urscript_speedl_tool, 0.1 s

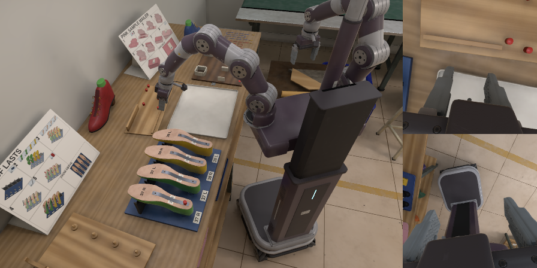R 454 836 1206, 0 100 0, 97 0 25, 94. L -232 977 1069, -22 97 3, 21 2 98, 46. Base. Camera 1946, -3 75 66, 100 4 0

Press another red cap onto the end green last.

speedl(in_tool([0.000, 0.000, 0.000, 0.00, 0.00, 0.00]), a=5) # right
rq_move(0) # right
speedl(in_tool([0.101, 0.229, 0.126, -0.15, -0.01, 0.60]), a=5) # left
rq_move(131) # left
set_base([0.000, 0.000, 0.00])
